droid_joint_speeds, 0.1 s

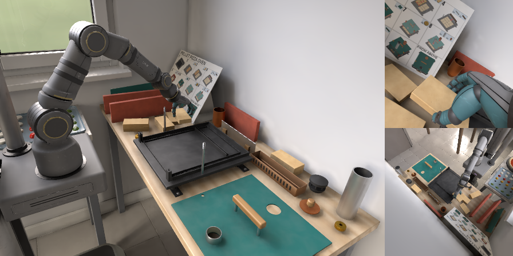R joints -11 27 3 104 -18 11 43, 566 139 96, 3 25 -97, 99 -15 -1, 51, tips 13 7 105, 18 71 105, 3 71 105. Torso joints 516. Base. Camera 70 -790 601, 45 75 -48, 87 -50 4

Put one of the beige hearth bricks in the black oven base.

[1.63, -0.24, 1.20, 0.55, 0.32, -0.14, -1.00, 0.55, 0.000, 0.000, 0.000, 0.000, 0.000, 0.000, 0.000, 0.000, 0.000, 0.000, 0.000, 0.000, 0.00]
